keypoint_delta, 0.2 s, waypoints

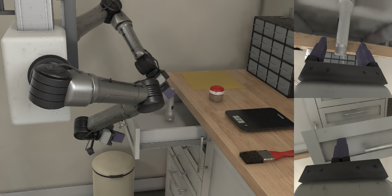R -89 718 1285, 82 43 37, -41 0 91, 0. L 116 584 1492, 62 77 14, -21 0 98, 75. Base. Camera 1494, 1 38 92, 100 -3 0

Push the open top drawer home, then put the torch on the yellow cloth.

R500500500 L511515503500500499500500499 B500500500
